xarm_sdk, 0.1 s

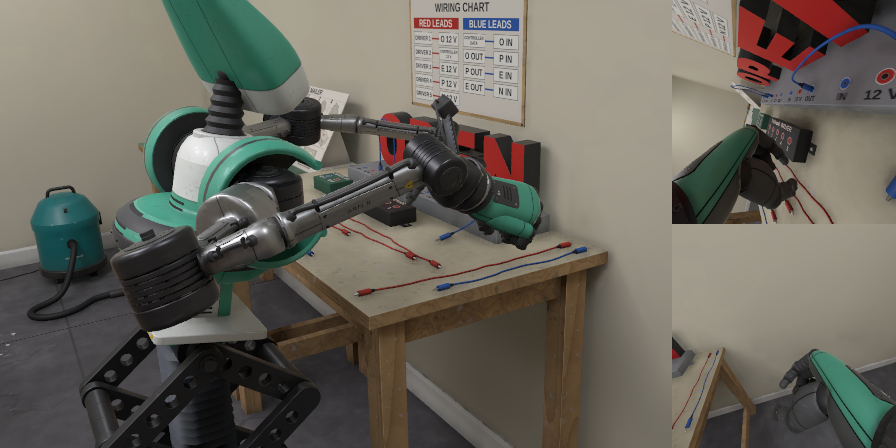R 342 -414 251, 33 61 -72, 87 -49 -1, 11, tips 15 28 124, 15 66 125, 6 44 74, -10 40 66, -22 39 59. L 600 260 94, -37 31 -87, -51 -86 -9, 11, tips 15 -28 124, 15 -65 126, 6 -43 75, -10 -40 66, -21 -40 59. Base. Camera -262 -1166 578, 40 86 -31, 90 -44 -6
right.set_servo_cartesian([342.0, -414.3, 251.2, -178.8, -44.0, 59.5])
right.set_gripper_position(101)
right.move_thumb(15.1, 28.4, 124.0)
right.move_index(15.4, 66.0, 125.5)
right.move_middle(6.1, 43.6, 74.4)
right.move_ring(-9.5, 40.1, 65.8)
right.move_little(-21.5, 38.7, 59.2)
left.set_servo_cartesian([600.0, 260.4, 93.6, -174.0, 28.7, -27.6])
left.set_gripper_position(101)
left.move_thumb(15.3, -27.9, 124.2)
left.move_index(15.2, -65.3, 125.6)
left.move_middle(6.4, -43.3, 74.5)
left.move_ring(-10.0, -40.3, 66.2)
left.move_little(-21.1, -39.6, 59.5)
base.move(0.0, 0.0, 0.0)

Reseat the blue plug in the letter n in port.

right.set_servo_cartesian([342.2, -413.1, 251.7, -178.9, -43.9, 59.6])
right.set_gripper_position(104)
right.move_thumb(15.1, 28.5, 124.0)
right.move_index(15.6, 66.2, 125.6)
right.move_middle(6.0, 43.5, 74.5)
right.move_ring(-9.5, 39.7, 65.1)
right.move_little(-21.4, 38.7, 59.2)
left.set_servo_cartesian([600.2, 261.4, 93.1, -174.1, 28.7, -27.7])
left.set_gripper_position(103)
left.move_thumb(15.3, -28.0, 124.2)
left.move_index(15.4, -65.3, 125.5)
left.move_middle(6.4, -43.3, 74.6)
left.move_ring(-10.1, -40.3, 65.7)
left.move_little(-21.7, -39.7, 58.9)
base.move(1.1, -32.1, 0.0)
